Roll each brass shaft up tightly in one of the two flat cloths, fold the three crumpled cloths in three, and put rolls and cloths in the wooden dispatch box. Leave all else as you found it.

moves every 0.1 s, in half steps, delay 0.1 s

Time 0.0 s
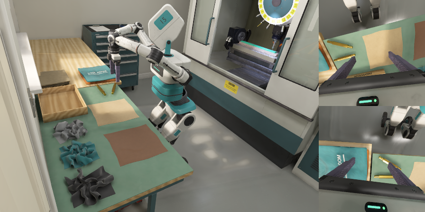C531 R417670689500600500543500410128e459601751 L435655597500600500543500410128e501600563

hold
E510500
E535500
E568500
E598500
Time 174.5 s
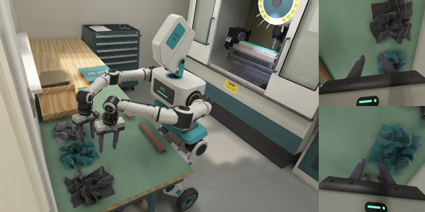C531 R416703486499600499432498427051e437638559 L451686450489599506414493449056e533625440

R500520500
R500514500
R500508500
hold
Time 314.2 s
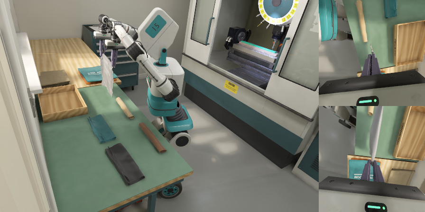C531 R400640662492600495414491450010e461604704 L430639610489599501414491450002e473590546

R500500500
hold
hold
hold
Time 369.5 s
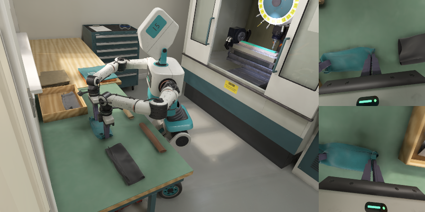C531 R414707542504600493450508586007e441638616 L439707500497600507550507414004e508631463

R498488499 L500490500
R498486499 L498486499
R500480500 L498478499499500502500
R499472502 L499472502
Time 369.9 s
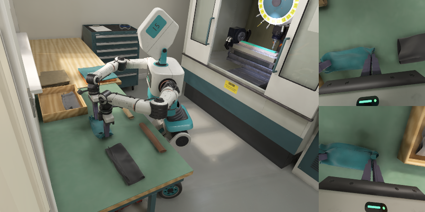C531 R414704542504600493450508586007e441637615 L439704500496600507550508414004e509631463

R499466502499500502500 L499466502499500502500
R499462502497500503500 L499462504499500504500e503486503
R499460502497500503500 L499462504497498503500e503484503
R497460503499500504500 L497462505497498503500e501482504
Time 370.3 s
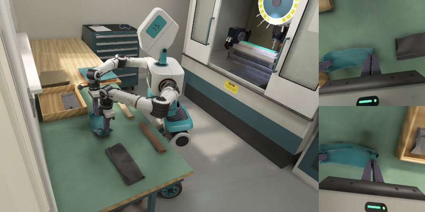C531 R413697542502600492450508586007e441633617 L438697500494600506550508414004e510629463

R496460507499500504500 L494460509499500504500e497484505
R492458514498500506500 L492458514499500504500
R489460520498500506500 L489458520498500506500
R486462523499500504500 L488462524498500506500
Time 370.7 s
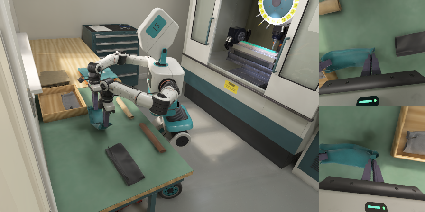C531 R412687544498600491450507586007e440627620 L437687503490599504550509414004e510625464

R486468523499500504500 L488468522499500504500
R489474520499500504500 L489474520499500504500
R492482514 L492482514499500504500
R495488509499500502500e495500511 L494488509
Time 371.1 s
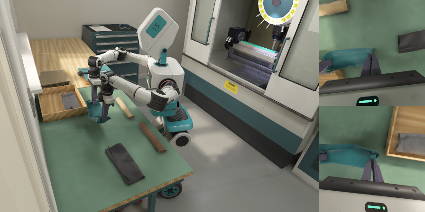C531 R409681549495599490450506586007e439623626 L434681508487599503550509414004e507621466

hold
hold
R500500500
hold
hold
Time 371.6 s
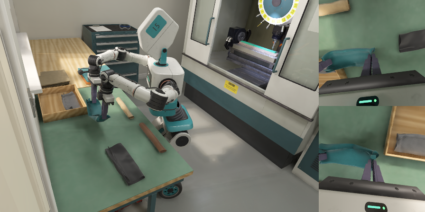C531 R409680550494599489449506586007e438623627 L434680508486599503550510414004e506621467

R495500505 L497500505
R489498511499500502500 L491498512499500502500
R479496523499502504500 L479496523499500504500
R470494534499502504500 L468494533499500504500
R461494544499500504500 L458494543499500504500
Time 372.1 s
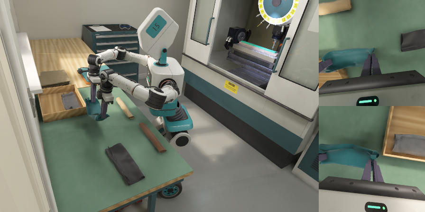C531 R406679553493599489450506586007e437622630 L431679511485599503549510414004e504619468

R451494551498500506500 L451494551498500506500e451470535
R448494556497500505500 L448492556498500508500
R445494558498500506500 L446492556498500508500
R445496558498500506500 L444496555498500506500
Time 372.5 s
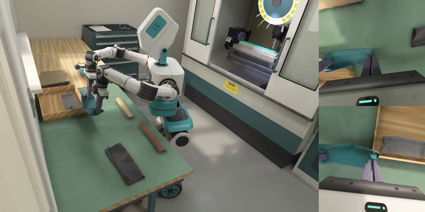C531 R396678564489599487450505586007e434622640 L421678522481598501549510413004e493613475

R444498555498500506500 L444498555498500508500
R444500555500500508500 L444500555498500508500
R442500555500502508500 L442500555500500508500e453488552
R442500555498502506500 L442500555500500508500
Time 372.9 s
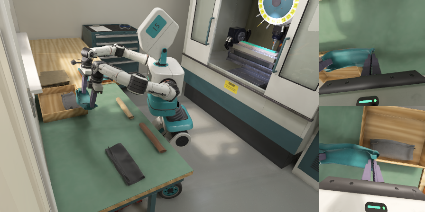C531 R384677576484598486449504586007e433623649 L408677534477597499549511413004e481611486

R442500555498500506500 L442500555498500508500
R442502553500500508500 L440500552498500508500
R440502552500502508500 L440500552500500508500
R440500552500500508500 L440500552500500506500
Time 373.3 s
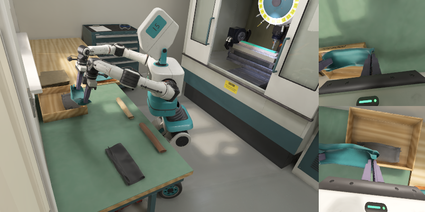C531 R371677589479597486450502586007e432624656 L395677547472596498548512413004e470610498

R440500552500500506500 L441502551498500506500
R443504549 L444504547e468508564
R449506544 L449506544499500504500
R457514536 L455512538
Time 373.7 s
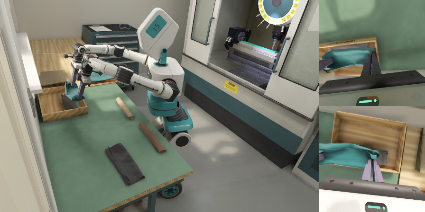C531 R358678600476596485450500587007e431626657 L382678558469595497548513413004e461612513

R463522531 L461522531
R466530526 L467530524
R472536521 L472536521
R479538515 L480538513
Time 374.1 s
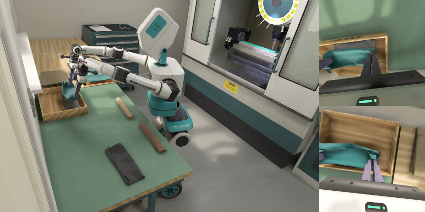C531 R349682608476596485450500586007e431630653 L373682565469595497548513413004e456618524

R487538509 L490538508
R495536505 L495538503502500501500
R497536503 L498536499
R498534501 L496534499502500499500
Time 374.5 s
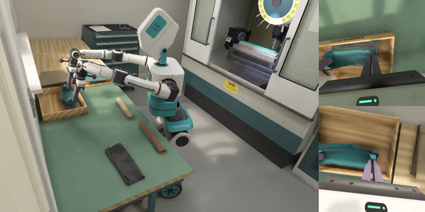C531 R346691610475596485450500586007e430634653 L370691568469595497548514413004e454623527

R498532501502500499500 L498532499e497508503
R498526501 L500526500e495506505
R500520500 L500518500500500500500
R500516500 L499516498
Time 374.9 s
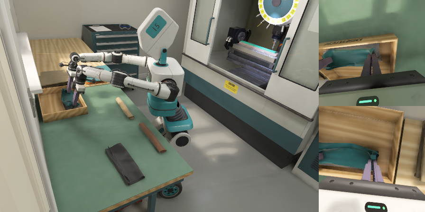C531 R346698610476596486450500586007e429638652 L370698567469595498548514413004e453626527

R498516499501500498500 L499516498
R498514499 L499514498501500498500
R498510499 L500512500
R498508501 L499506502
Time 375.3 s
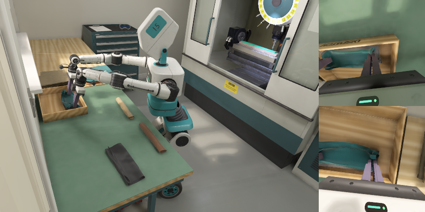C531 R345701610477596487450500586007e429640650 L370702567470595498548514413004e452628527

L500504500
hold
hold
hold
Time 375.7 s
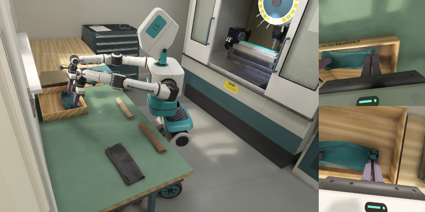C531 R345702610477596487450500586007e429640650 L370703567470595498548514413004e452629527

R500502500500500500511 L500500500500500500512
R500500500500500500521 L501498498500500500523
R497496503 L503496495
R496492507498500501531 L505492491500500500522
R495490509 L505490489
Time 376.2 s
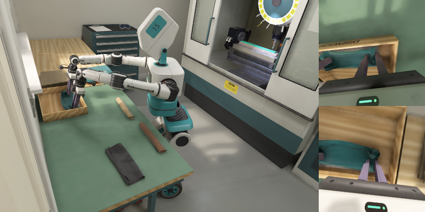C531 R345702611477596486450500586030e429640650 L370702566470595498548514413036e452629526

R493490512499502502500 L507490489
R494490509499500502500 L507490489
R495490509499500502500 L505490489
R498490506499500502500 L505492495
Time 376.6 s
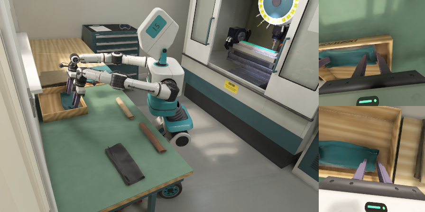C531 R344700613475596485450500586038e429639652 L371700564470595498548514413038e453627523

R499490504 L502490499
R503484503 L504484501
R505478503 L505478503
R507472504 L507472504
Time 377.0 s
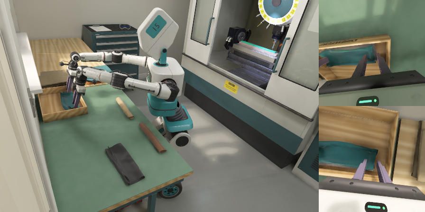C531 R344697614475596485450500587038e429638654 L372697563470595498548514413038e454625522

R507470504 L507470504
R507472504 L507472504
R507476504 L507476504e506480502
R505482503 L503484503
